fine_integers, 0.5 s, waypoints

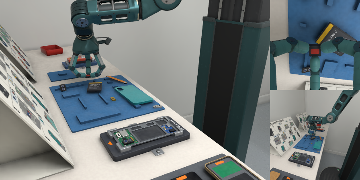R 371 -282 42, 0 -1 -100, 55 83 0, 22, tips 0 -20 137, 17 10 137, -16 9 136. Base. Camera 807 496 369, -59 -70 -40, -76 65 0
37075,-28163,4157,9091,30031,-98,2210,0,-1999,13675,1718,992,13730,-1578,911,13633,0,0,0

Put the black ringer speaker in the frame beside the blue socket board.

37312,-18428,5071,18504,22733,639,714,0,-1603,13466,1218,492,13329,-1179,712,13422,-8,0,-6
